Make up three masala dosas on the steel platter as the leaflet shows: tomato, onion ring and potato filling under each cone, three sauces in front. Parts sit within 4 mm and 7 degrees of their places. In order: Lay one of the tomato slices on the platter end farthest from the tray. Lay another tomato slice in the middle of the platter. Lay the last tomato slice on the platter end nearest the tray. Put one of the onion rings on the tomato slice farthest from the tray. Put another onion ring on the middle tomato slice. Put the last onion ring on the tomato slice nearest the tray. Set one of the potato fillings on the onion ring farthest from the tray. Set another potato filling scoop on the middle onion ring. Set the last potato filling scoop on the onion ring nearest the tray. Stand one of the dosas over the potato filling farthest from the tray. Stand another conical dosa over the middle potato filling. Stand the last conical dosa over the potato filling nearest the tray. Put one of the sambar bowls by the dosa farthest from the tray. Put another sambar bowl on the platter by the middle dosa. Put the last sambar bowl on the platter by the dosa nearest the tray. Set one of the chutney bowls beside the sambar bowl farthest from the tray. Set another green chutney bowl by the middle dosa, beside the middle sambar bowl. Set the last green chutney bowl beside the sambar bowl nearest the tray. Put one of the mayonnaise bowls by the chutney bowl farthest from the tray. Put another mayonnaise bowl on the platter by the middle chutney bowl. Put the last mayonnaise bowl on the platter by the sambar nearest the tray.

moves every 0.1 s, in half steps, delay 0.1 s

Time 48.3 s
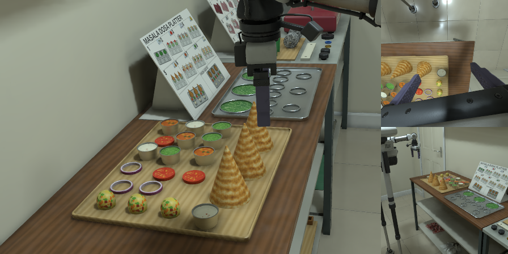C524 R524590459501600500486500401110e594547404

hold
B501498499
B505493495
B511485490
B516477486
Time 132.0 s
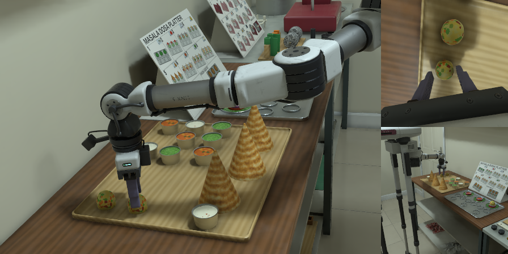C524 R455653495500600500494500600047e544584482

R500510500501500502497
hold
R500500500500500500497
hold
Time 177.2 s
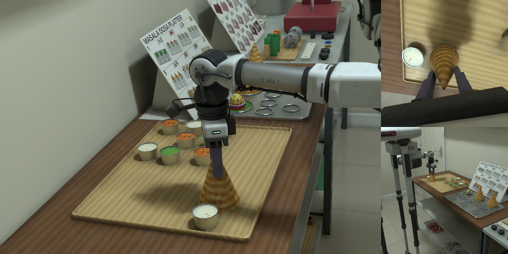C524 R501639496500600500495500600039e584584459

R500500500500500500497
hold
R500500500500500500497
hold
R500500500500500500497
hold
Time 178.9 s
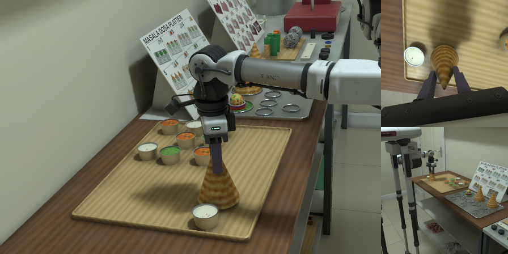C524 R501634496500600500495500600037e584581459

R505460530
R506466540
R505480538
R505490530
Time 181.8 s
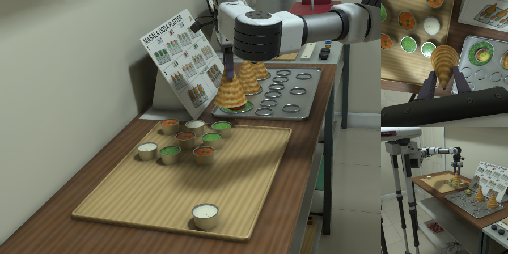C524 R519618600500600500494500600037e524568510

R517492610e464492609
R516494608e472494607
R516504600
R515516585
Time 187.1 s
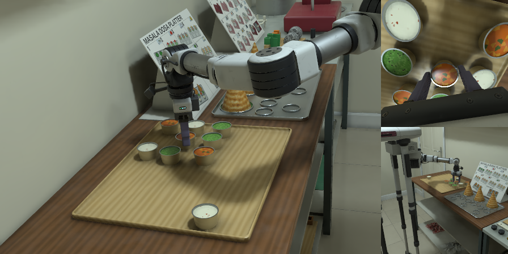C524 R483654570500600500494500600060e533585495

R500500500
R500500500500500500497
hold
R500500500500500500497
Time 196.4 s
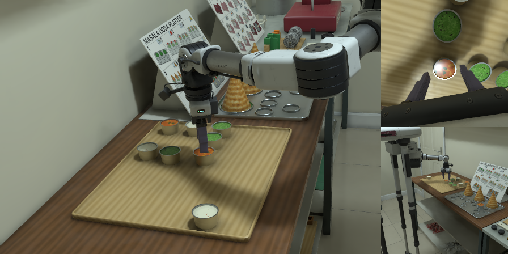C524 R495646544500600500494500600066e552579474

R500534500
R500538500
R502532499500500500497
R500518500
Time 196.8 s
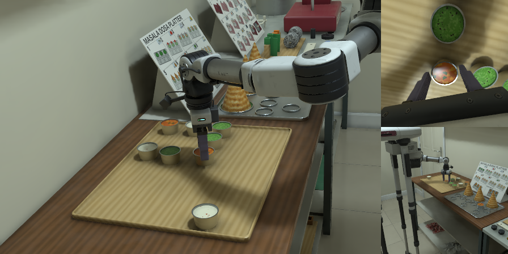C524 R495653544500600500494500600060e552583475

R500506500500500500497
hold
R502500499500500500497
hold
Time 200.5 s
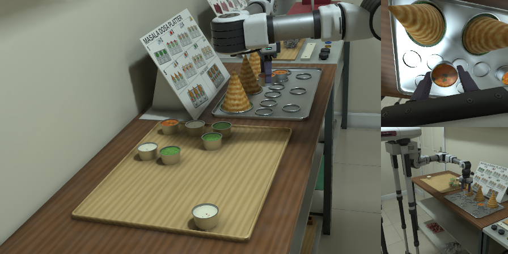C524 R552642644500600499495501600054e518580560

R527542546
R516548526
R508546512
R501536504
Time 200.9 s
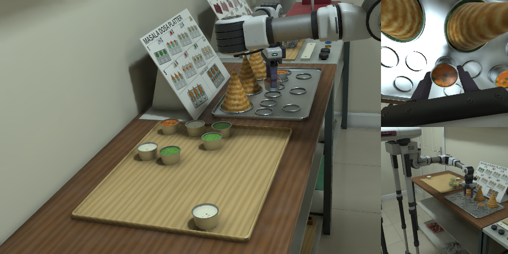C524 R556651651500600500495500600054e520584568

R500524500
R500512500
hold
hold
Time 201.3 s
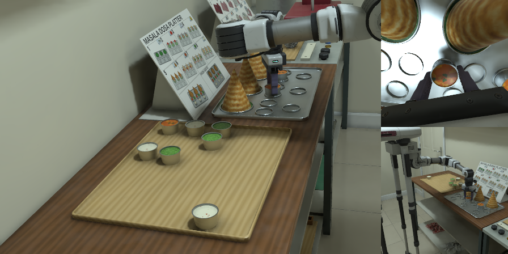C524 R556654651500600500495500600054e520586568

hold
R500500500500500500512
hold
hold
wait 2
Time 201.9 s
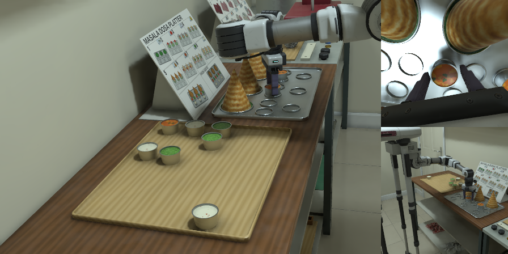C524 R556654651500600500495500600066e520586568

hold
R498476499
R494452494500498500500
R476434476500490500500e490478466
R459436454499480498500e486478440
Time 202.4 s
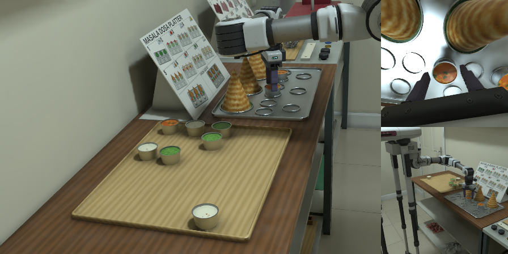C524 R555648650500600500493500600066e519582565

R453460427499472498500
R457486406500466500500
R467502393500464500500
R477504390500466500500
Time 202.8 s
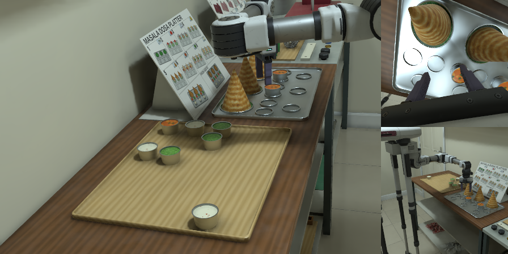C524 R546641634500600500472500596066e517580544

R483504388500466500500
R483504388500466500500
R479504389500464500500
R471504392498464499500
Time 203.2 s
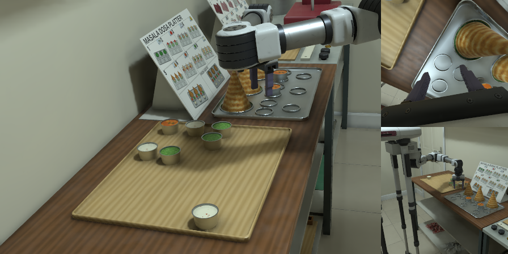C524 R542642610500600501449499586066e521580518

R453504401498466499500
R436504413498466501500e546506404
R416506431500466500500e539502430
R402506453500466500500e525500459
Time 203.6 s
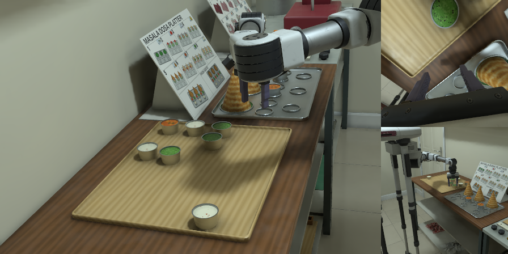C524 R531643590500600500429500571066e531580498

R392504474498466501500e506502492
R389504492498466501500e493502511
R387504507500472500500
R388504515500480500500
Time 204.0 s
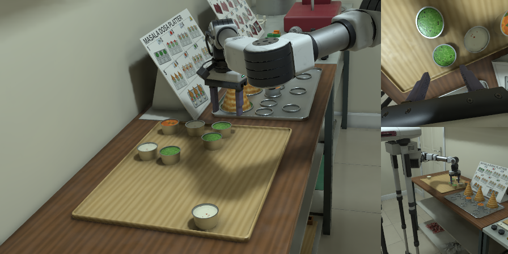C524 R508644586500600500414500551066e530581499

R389504521500490500500
R391506527
R396508530
R407510530499500502500
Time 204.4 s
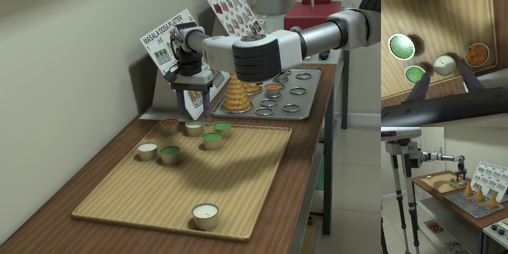C524 R485644591501600500411501545066e524581511

R428508526
R451508519
R476504511
R491502505
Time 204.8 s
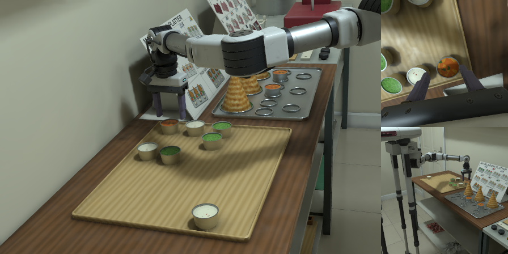C524 R471646595500600500411500545066e521581519

hold
hold
R502520499500500500497
R502536499
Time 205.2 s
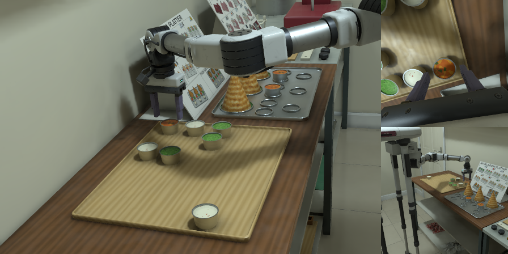C524 R471646595500600500411500545066e521582520

R501542502
R501532502
R500518500
R500506500500500500497
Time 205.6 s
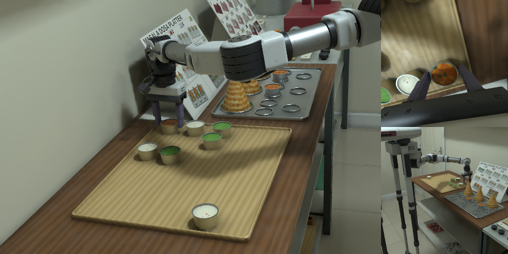C524 R471654595500600500411500545063e521585520

R500500500
R500500500500500500497
hold
R500500500500500500497
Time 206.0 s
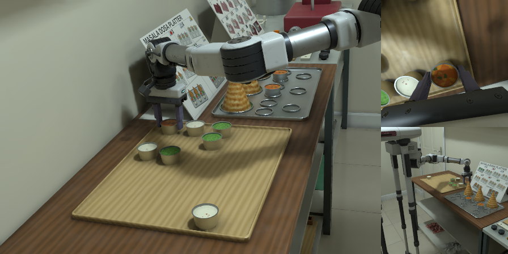C524 R471654595500600500411500545057e521585520

hold
R500496500500500500497
R502474499
R505452496500502500500
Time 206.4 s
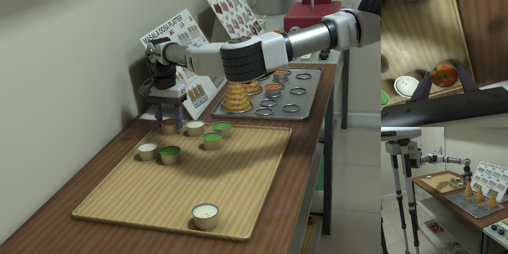C524 R471653595500600500411500545054e521584520

R516444491500506500500
R526450488500508500500
R520470492
hold
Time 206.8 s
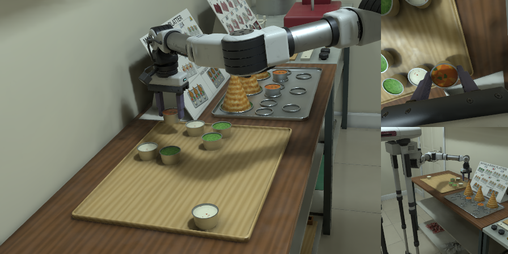C524 R475643594500600500413500548054e522579516

hold
hold
hold
R522494491500506500500e507504481
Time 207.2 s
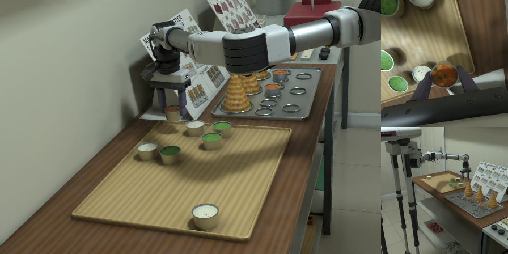C524 R475643593500600500413500548054e522579516

R549490481500514500500
R577490470500522500500
R596492465500526500500
R609498467500528500500
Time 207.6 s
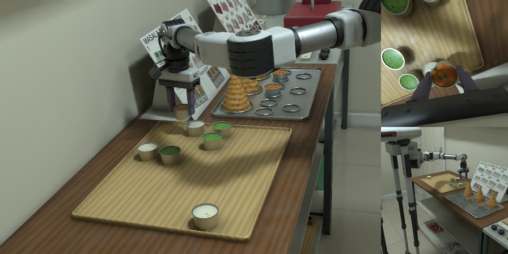C524 R487641589500600500419500558054e527578505

R614500476502530499500
R615500492501530498500
R614498509499530498500e511508482
R608500532500530500500e495506510
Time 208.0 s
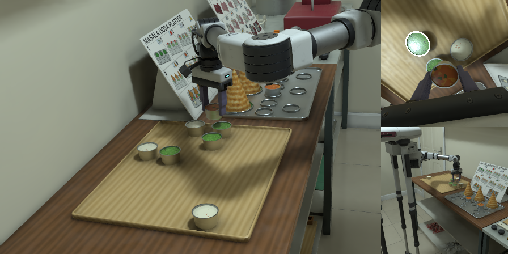C524 R511641585500600500433500574054e532579496

R600500553500530500500e477502541
R589500571499530498500e463502564
R579500582499530498500e457506586
R568502586499528498500
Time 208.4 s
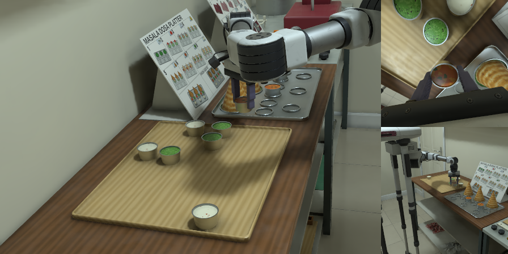C524 R531641596500600500450500587054e525579508

R559506583500524500500
R544522568500520500500
R531540553502516499500
R518548532502510499500
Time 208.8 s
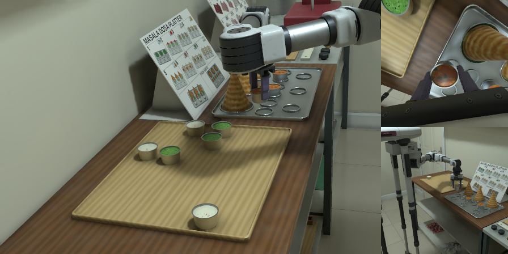C524 R542644612500600499466500594054e519582526

R509548516
R504538505500502500500
R501528502
R500514500
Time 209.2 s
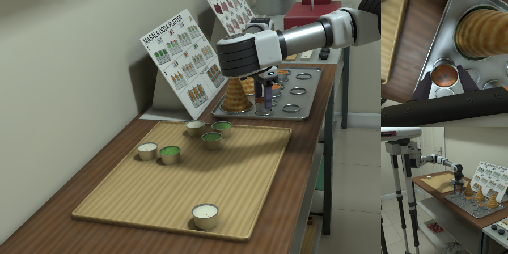C524 R544653615500600500469500595054e519586528

hold
hold
hold
R500500500500500500512
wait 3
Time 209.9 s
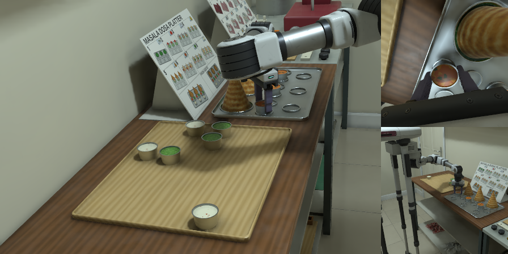C524 R544655615500600500469500595054e519586528

hold
hold
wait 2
R498474499
R494450494
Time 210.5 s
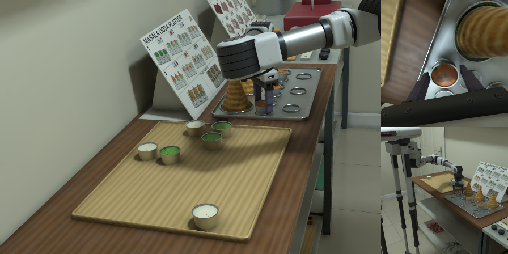C524 R544654615500600500469500595066e519585528

R473434475
R451438450
R431464431e524484415
R422494421
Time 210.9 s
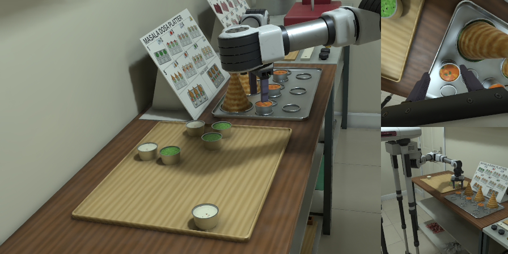C524 R536642608500600500469500595066e522579516

R419510418
R419512418
R422514421
R428516428
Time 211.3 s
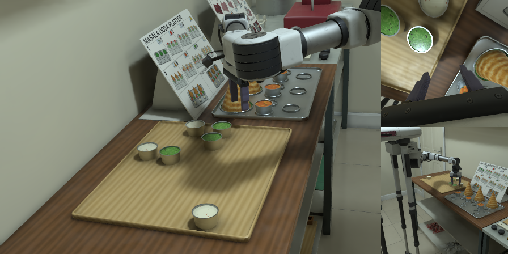C524 R520643592501600500469500595066e530579500

R444516446
R462514464
R482508481
hold
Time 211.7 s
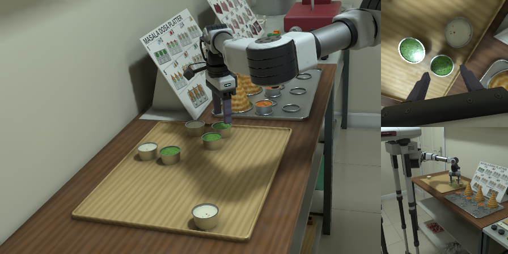C524 R509646581501600501469500595066e533579494

hold
hold
hold
R501518502498500501497
R501536502
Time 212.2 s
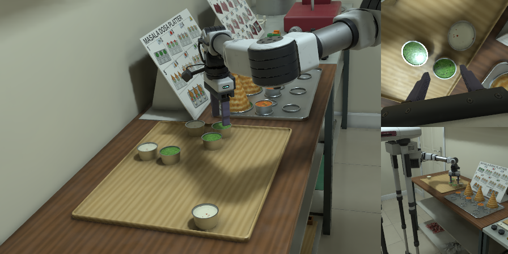C524 R509646581500600500469500595066e533580494

R500540500
R500532500
R500518500502500499497
hold
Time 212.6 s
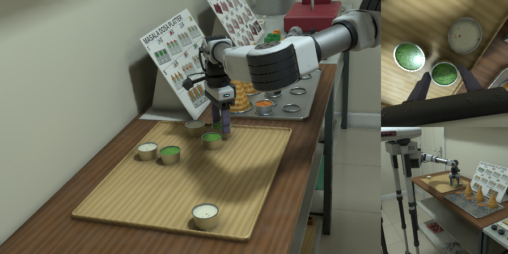C524 R509654581500600500469500595060e533583495

R499500498501500502497
R500500500
R500500500500500500497
hold
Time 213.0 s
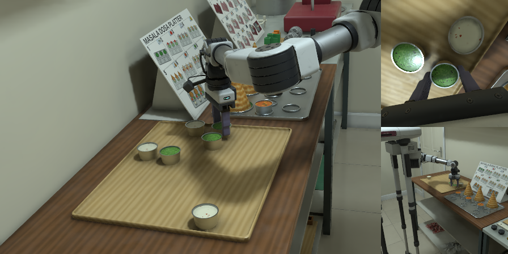C524 R509654581500600500469500595054e533583494

R500498500500500500497
R500486500
R501472502
R506458506500502500500
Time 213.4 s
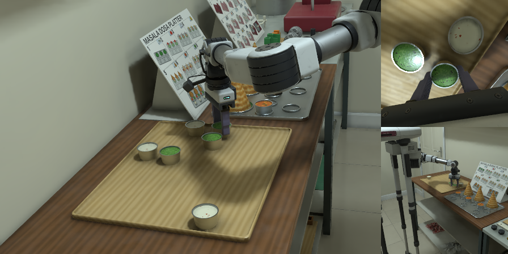C524 R509652581500600500469500595054e533582494

R512450513500504500500e494482508
R514456519500506500500
R516472518499506498500
R510488512
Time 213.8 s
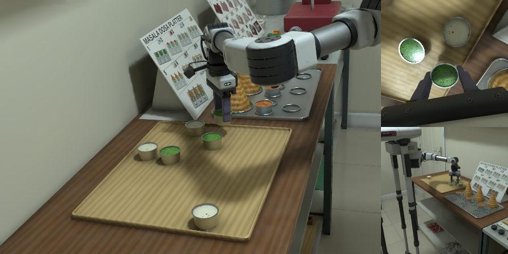C524 R511644584500600500472500596054e532578496

R503496503500502500500
hold
hold
R516500518500506500500
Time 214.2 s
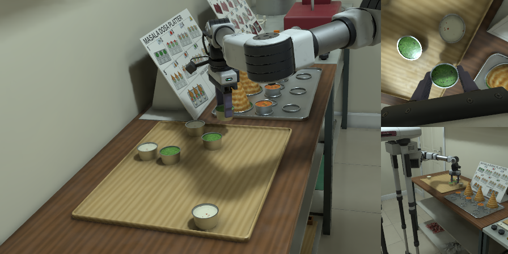C524 R512643585500600500473500596054e532578496

R533498538500512500500
R550498560500520500500
R563498575500526500500
R569498583500530500500
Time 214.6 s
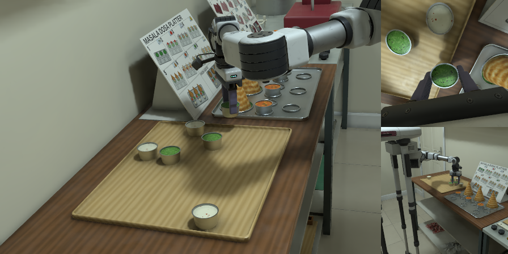C524 R520642594500600500484500599054e526578505

R570498585500530500500
R568498586500528500500
R567498588500528500500e471510599
R565498589502530499500
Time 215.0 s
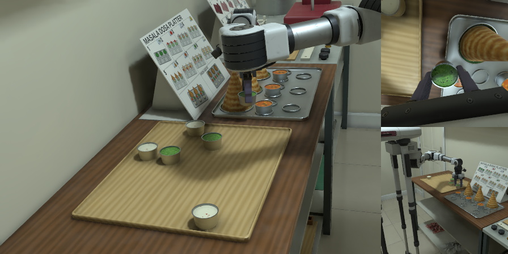C524 R534642611500600499505501600054e519578525

R563498592502530499500
R560498593500530500500
R556498594500530500500
R554498594500528500500
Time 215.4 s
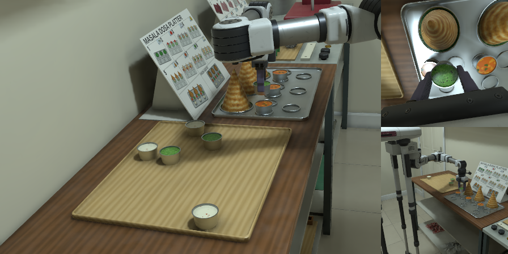C524 R547642631500600500527500596054e517579548

R551498597500528500500
R547498599502530499500
R545498599502530499500
R542498602500528500500e534508605
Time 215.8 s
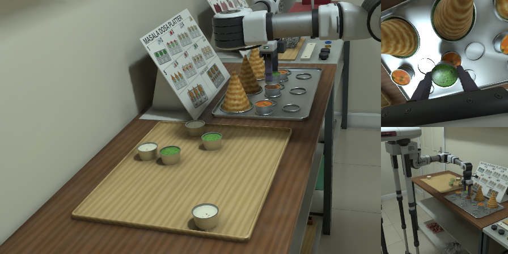C524 R557641651500600500546500589054e521578571

R540498603500528500500
R536500604500530500500
R533500603502530499500
R530498604502530499500
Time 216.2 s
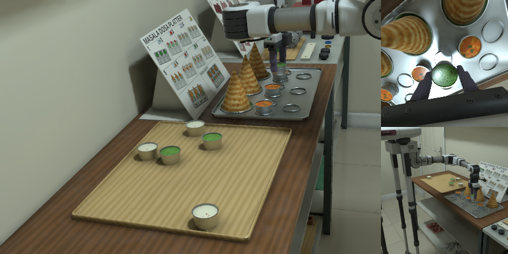C524 R566641673500600499564500577054e530579593

R528498604501528502500
R526502599501526502500
R522508587501524502500
R515524569502520499500
